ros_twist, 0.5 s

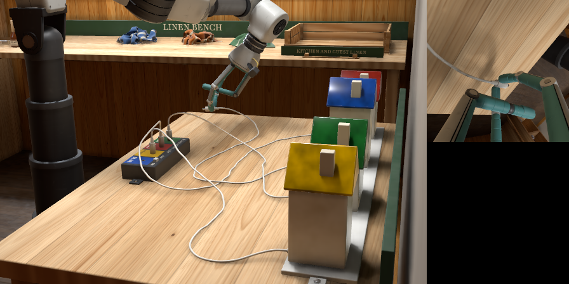R 413 160 54, -55 4 -84, -84 -1 55, 36, tips 0 53 154, 11 1 196, -10 1 195. Base. Camera 773 -1352 446, -22 93 -30, 97 22 -3

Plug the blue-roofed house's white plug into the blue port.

twist: {linear: {x: 0.046, y: -0.086, z: 0.099}, angular: {x: 0.38, y: -0.57, z: -0.03}}
gripper: {position: 0.022}
thumb: {thumb_x: 0.000, thumb_y: 0.000, thumb_z: 0.000}
index: {index_x: 0.000, index_y: 0.000, index_z: 0.000}
middle: {middle_x: 0.000, middle_y: 0.000, middle_z: 0.000}
cmd_vel: {linear: {x: 0.000, y: 0.000}, angular: {z: 0.000}}
